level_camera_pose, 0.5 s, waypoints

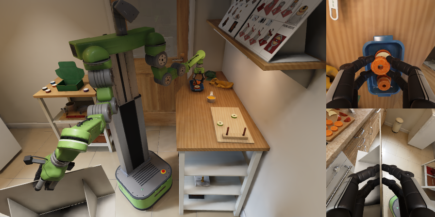R -458 538 371, -69 72 -5, -28 -20 94, 0, tips 18 -6 145, 18 8 146, -18 8 146, -18 -5 146. L 299 719 1525, 0 100 -1, -99 0 11, 24, tips 19 19 146, 18 -21 146, -18 -21 146, -18 21 146. Base. Camera 1662, -3 55 83, 100 5 0
R386634343431572495472480594000t500500500i500500500m500500500r500500500 L575680631500600499401500511024t500500500i500500500m500500500r500500500 B500500500

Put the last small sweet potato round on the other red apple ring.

Rt500512494i501478488m501476486r501519490 L573680638500600500401500511009t499493497i501510497m501512496r501490497
